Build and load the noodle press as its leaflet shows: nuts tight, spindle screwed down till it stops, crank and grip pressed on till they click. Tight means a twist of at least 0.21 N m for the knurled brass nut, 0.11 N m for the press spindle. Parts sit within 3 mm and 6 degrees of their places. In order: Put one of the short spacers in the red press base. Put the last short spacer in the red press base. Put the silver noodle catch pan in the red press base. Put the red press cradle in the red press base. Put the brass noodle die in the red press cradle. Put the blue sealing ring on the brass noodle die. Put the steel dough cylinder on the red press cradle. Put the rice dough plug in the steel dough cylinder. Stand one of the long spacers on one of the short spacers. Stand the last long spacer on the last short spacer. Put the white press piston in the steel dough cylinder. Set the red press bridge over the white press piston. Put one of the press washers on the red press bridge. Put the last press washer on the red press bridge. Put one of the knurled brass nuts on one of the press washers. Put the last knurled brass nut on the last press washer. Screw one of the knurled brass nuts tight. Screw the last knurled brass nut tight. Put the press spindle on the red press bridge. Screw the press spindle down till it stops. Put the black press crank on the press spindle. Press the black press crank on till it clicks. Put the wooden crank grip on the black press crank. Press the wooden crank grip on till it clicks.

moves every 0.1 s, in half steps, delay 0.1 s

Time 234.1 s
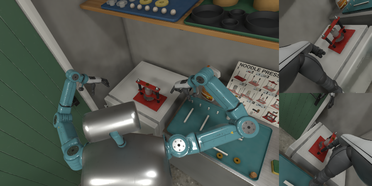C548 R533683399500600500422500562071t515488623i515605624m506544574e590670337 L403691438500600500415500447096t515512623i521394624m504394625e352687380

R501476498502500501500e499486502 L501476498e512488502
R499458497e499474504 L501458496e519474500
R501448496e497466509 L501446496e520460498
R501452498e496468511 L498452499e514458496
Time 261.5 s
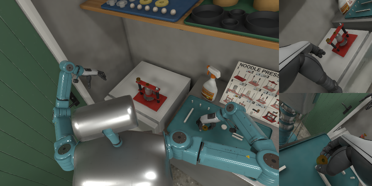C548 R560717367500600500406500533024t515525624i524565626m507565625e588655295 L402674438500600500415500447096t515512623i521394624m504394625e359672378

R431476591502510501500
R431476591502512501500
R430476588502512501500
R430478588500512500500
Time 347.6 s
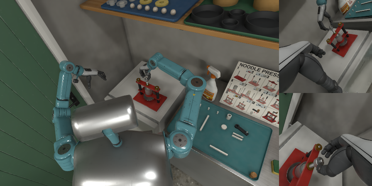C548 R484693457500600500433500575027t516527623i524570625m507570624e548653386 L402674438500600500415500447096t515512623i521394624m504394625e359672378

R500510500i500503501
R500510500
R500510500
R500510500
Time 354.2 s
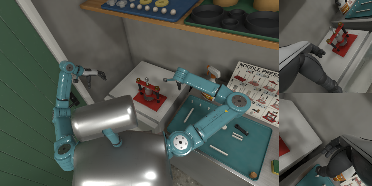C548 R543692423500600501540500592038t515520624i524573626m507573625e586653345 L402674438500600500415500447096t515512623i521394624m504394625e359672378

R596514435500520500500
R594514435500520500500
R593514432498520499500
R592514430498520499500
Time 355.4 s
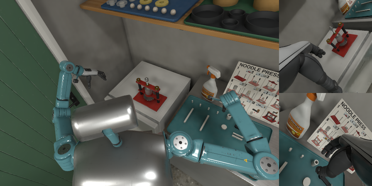C548 R601701379500600500575500567038t515520624i524573626m507573625e585669288 L402674438500600500415500447096t515512623i521394624m504394625e359672378

R586520426498520499500
R583528429498520499500
R567550440498516499500e478516465 Le500500500
R546572459500510500500e481524476
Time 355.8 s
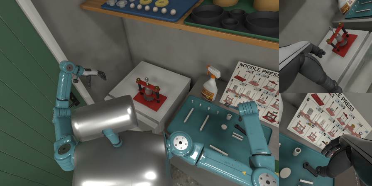C548 R619707363500600500583501555038t515520624i524573626m507573625e580671279 L402674438500600500415500447096t515512623i521394624m504394625e359672378

R524576479501506498500
R509568492
R501550498
R500530500
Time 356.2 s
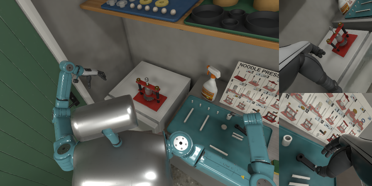C548 R623722359500600500585500552038t515520624i524573626m507573625e578674277 L402674438500600500415500447096t515512623i521394624m504394625e359671378

R500514500
hold
hold
hold
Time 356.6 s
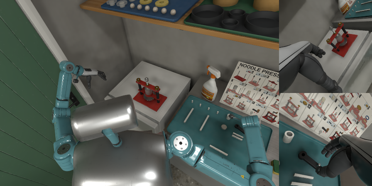C548 R623724359500600500585500552038t515520624i524573626m507573625e578674277 L402674438500600500415500447096t515512623i521394624m504394625e359671378

R499504504t500503500i500496500m500496500
R497508509t501507499i500495499m499496499
R494516517t500501500i500498500m500499500
R490522522t500504500i500497500m500498500
R491530520499500502500t501514497i499492498m500493498
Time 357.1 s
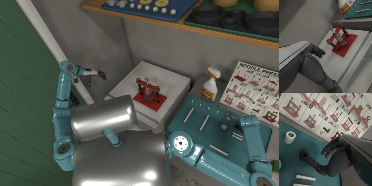C548 R622727362500600500585500552031t515524624i524570625m506571625e580675279 L402674438500600500415500447096t515512623i521394624m504394625e359671378

R492534516t500501500i500499500m500499500e507512517
R497536509t500496501i500503501
R499534504i501505501
R500524500
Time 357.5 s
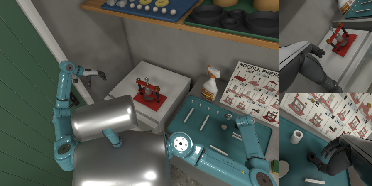C548 R621734365500600499585501552027t515526624i524568626m507569625e581676282 L402674438500600500415500447096t515512623i521394624m504394625e359672378

R500516500
R500508500
hold
hold
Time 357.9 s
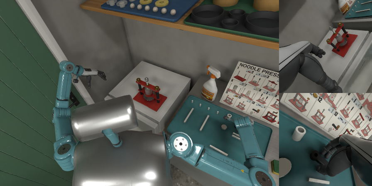C548 R621737365500600500585501552030t515524624i524570625m507569625e581677282 L402674438500600500415500447096t515512623i521394624m504394625e359672378

Rt500503500i500498500m500498500
Rt500506500i500495500m500496500
hold
Rt500505500i500495500m500496500
Rt500504500i500495500m500496500
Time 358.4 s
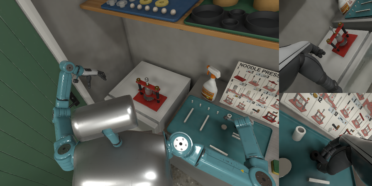C548 R621737364500600500585501552020t515530624i524564625m507565625e581677282 L402674438500600500415500447096t515512623i521394624m504394625e359672378

Rt500504500i500495500m500496500
Rt500504500i500495500m500496500
Rt499500500i499500500m500496501
Rt500506498i499497499m500498499
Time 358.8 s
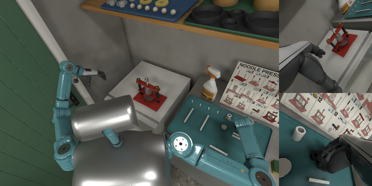C548 R621737365500600500585500552015t515531625i524561626m507562626e581677282 L402674438500600500415500447096t515512623i521394624m504394625e359672378

Rt501518494i498492497m499494497
Rt503528489i498487495m499490494
Rt503528488i498486495m499488494
Ri498485495
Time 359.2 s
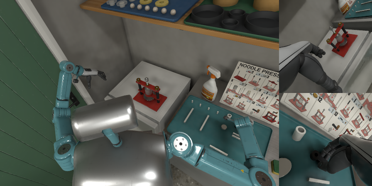C548 R621737364500600499585501552012t515534624i524561625m506561625e581677282 L402674438500600500415500447096t515512623i521394624m504394625e359672378

R500492500
R500484500m499487494
R499472502
R500458500
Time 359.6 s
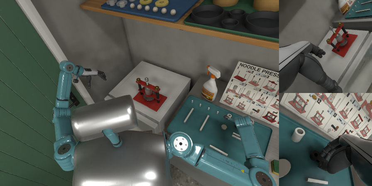C548 R621734365500600500585500552012t515534624i525560626m506561625e581676282 L402674438500600500415500447096t515512623i521394624m504394625e359672378

R500438500e499494496
R498422499
R492406506500498500500
R481400513
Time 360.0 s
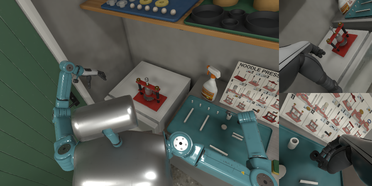C548 R620718365500600500585500553012t515534624i525560626m506561625e581673281 L402674438500600500415500447096t515512623i521394624m504394625e359672378

R459410528500496500500e515486524
R436426544500496500500e520490534
R420450555500494500500e524488548
R412472561499494502500
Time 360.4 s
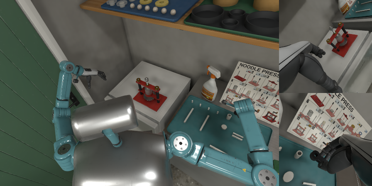C548 R608702373500600500583500555012t515534624i525560626m506561625e585670287 L402674438500600500415500447096t515512623i521394624m504394625e359672378

R407482563499492502500
R407486563500492500500
R407486563500492500500
R407488563500494500500
